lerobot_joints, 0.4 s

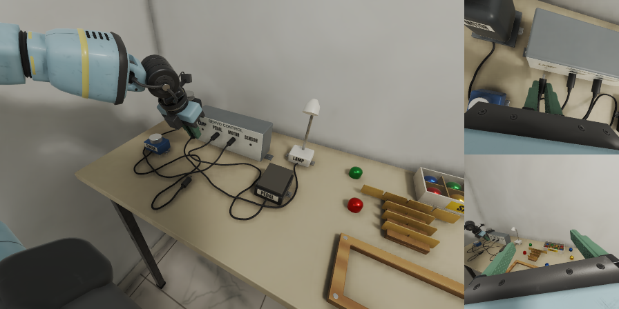R joints 20 70 86 142 -75 68 15, 323 -349 1229, 90 42 -7, 43 -89 18, 110. L joints -13 124 32 95 -80 49 32, 604 431 901, 41 1 -91, 4 -100 1, 13. Torso joints 328. Base. Head 33 38. Camera 212 46 1241, 66 42 -62, 54 -84 0
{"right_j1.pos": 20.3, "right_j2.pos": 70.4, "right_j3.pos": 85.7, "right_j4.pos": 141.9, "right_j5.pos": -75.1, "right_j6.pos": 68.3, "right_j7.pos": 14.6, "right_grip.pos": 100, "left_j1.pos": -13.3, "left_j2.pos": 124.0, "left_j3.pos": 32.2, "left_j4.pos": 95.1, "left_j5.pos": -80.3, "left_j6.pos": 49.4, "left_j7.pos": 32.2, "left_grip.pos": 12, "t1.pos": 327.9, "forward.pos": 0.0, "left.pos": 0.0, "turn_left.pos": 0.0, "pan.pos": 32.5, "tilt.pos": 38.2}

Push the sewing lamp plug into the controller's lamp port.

{"right_j1.pos": 20.3, "right_j2.pos": 70.4, "right_j3.pos": 85.8, "right_j4.pos": 141.9, "right_j5.pos": -75.1, "right_j6.pos": 68.3, "right_j7.pos": 14.7, "right_grip.pos": 100, "left_j1.pos": -15.2, "left_j2.pos": 125.8, "left_j3.pos": 33.2, "left_j4.pos": 92.1, "left_j5.pos": -78.6, "left_j6.pos": 49.1, "left_j7.pos": 31.2, "left_grip.pos": 0, "t1.pos": 327.9, "forward.pos": 0.2, "left.pos": 0.0, "turn_left.pos": 0.0, "pan.pos": 32.5, "tilt.pos": 38.2}
